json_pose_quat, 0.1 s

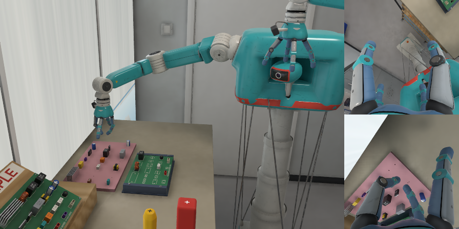R 170 -768 917, 7 1 -100, -10 99 0, 13, tips 0 -13 123, 92 0 112, 0 13 123, -96 0 108. L 349 -56 1304, 0 0 -100, 0 -100 0, 126, tips 0 73 123, 73 0 123, 0 -73 123, -73 0 123. Base. Camera 1424 -225 1512, -92 -17 -35, -19 98 2
{"right": {"position": [0.170, -0.768, 0.917], "rotation": [0.034, -0.052, 0.998, 0.004], "gripper": 0.013, "thumb": [0.000, -0.013, 0.123], "index": [0.092, 0.000, 0.112], "middle": [0.000, 0.013, 0.123], "ring": [-0.096, 0.000, 0.108]}, "left": {"position": [0.349, -0.056, 1.304], "rotation": [0.000, 1.000, 0.000, 0.000], "gripper": 0.126, "thumb": [0.000, 0.073, 0.123], "index": [0.073, 0.000, 0.123], "middle": [0.000, -0.073, 0.123], "ring": [-0.073, 0.000, 0.123]}, "base": [0.000, 0.000, 0.000]}

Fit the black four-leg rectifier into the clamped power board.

{"right": {"position": [0.166, -0.776, 0.911], "rotation": [0.035, -0.047, 0.998, 0.000], "thumb": [0.000, -0.014, 0.123], "index": [0.094, 0.000, 0.110], "ring": [-0.096, 0.000, 0.109]}, "left": {"position": [0.350, -0.056, 1.304]}}
